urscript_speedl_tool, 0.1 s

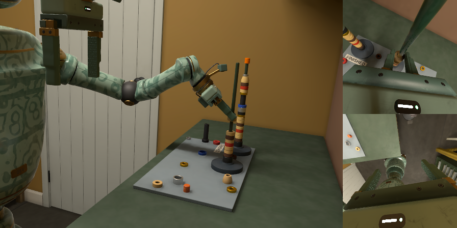R -160 68 533, 0 100 0, -28 0 -96, 110. L 210 231 985, 73 67 -9, -11 0 -99, 26. Base. Camera 428, 1 24 97, 100 -6 0

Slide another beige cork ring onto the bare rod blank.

speedl(in_tool([0.000, 0.000, 0.000, 0.00, 0.00, 0.00]), a=5) # right
rq_move(0) # right
speedl(in_tool([-0.078, -0.004, 0.076, -0.01, -0.04, -0.02]), a=5) # left
rq_move(217) # left
set_base([0.000, 0.000, 0.00])
